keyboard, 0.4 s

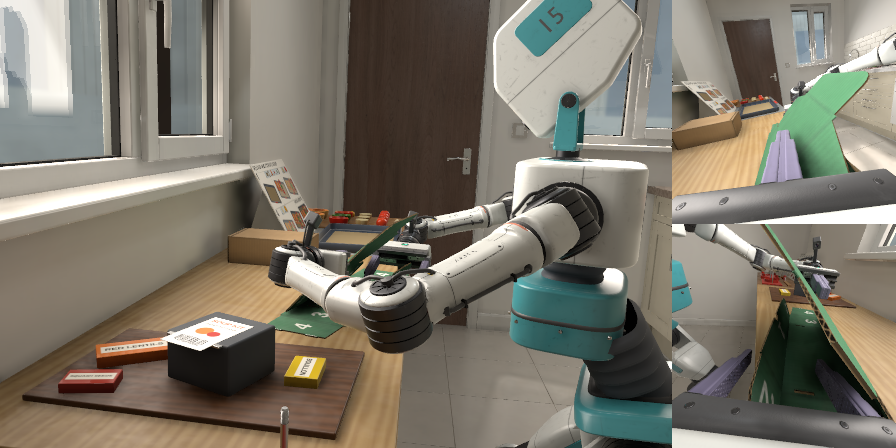R 137 364 1322, -35 39 -86, -93 0 38, 112. L 20 270 1219, 37 12 92, 93 1 -38, 0. Base. Camera 1163, 1 16 99, 100 -3 0

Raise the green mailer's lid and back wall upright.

L> d14 f25 s6
